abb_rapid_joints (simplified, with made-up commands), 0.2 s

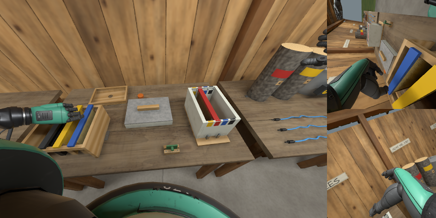R joints -9 43 39 135 -113 42 -116, 446 -319 484, 65 74 -20, 75 -57 34, 96, tips 15 -12 123, 21 106 124, 4 106 125, -13 107 122, -28 104 102. L joints -18 21 56 121 83 -94 -110, 315 456 199, 66 16 -73, -24 97 0, 21, tips 15 -22 124, 15 -72 126, 7 -43 74, -10 -41 66, -21 -39 59. Torso joints 380. Base. Head 10 47. Camera 86 14 586, 65 12 -75, 17 -99 0
T_ROB_R: MoveAbsJ [-9.5,42.7,38.9,134.6,-113.4,42.1,-115.5], v10, fine, tool0;
T_ROB_R: g_MoveTo 96.0;
T_ROB_R: Set_thumb [14.9,-12.0,123.1];
T_ROB_R: Set_index [21.1,105.6,124.2];
T_ROB_R: Set_middle [3.9,106.3,125.3];
T_ROB_R: Set_ring [-12.5,106.7,121.6];
T_ROB_R: Set_little [-28.1,104.4,102.2];
T_ROB_L: MoveAbsJ [-18.2,20.8,56.3,120.6,82.6,-94.0,-109.7], v10, fine, tool0;
T_ROB_L: g_MoveTo 21.1;
T_ROB_L: Set_thumb [14.7,-21.6,124.4];
T_ROB_L: Set_index [15.3,-72.0,125.5];
T_ROB_L: Set_middle [6.6,-43.3,73.9];
T_ROB_L: Set_ring [-10.0,-40.7,66.3];
T_ROB_L: Set_little [-21.1,-39.3,59.4];
Set_torso [380.0];
Set_base [0.0,0.0,0.0];
Set_head [9.9,47.3];

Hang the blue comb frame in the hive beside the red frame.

T_ROB_L: MoveAbsJ [-18.4,20.5,56.1,120.3,82.3,-93.7,-110.2], v20, fine, tool0;
T_ROB_L: g_MoveTo 20.9;
T_ROB_L: Set_thumb [14.9,-22.1,124.4];
T_ROB_L: Set_index [15.2,-72.1,125.5];
T_ROB_L: Set_middle [6.5,-43.8,73.3];
T_ROB_L: Set_ring [-10.0,-40.7,65.9];
T_ROB_L: Set_little [-21.4,-39.3,58.7];
Set_base [0.1,-0.1,0.0];
